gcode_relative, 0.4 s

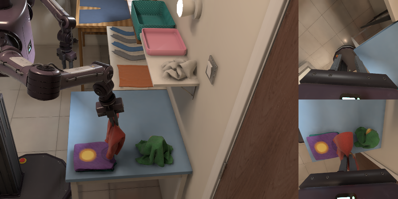R 491 -249 241, 24 0 -97, 97 -2 24, 6. L 252 329 142, 0 0 -100, 76 -65 0, 41. Base. Camera 410 -1249 1203, 17 76 -63, 99 -14 9

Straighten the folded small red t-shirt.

T1 G91 G1 X1.4 Y-0.8 Z0.2 A0.0 B0.1 C0.5 S5.5
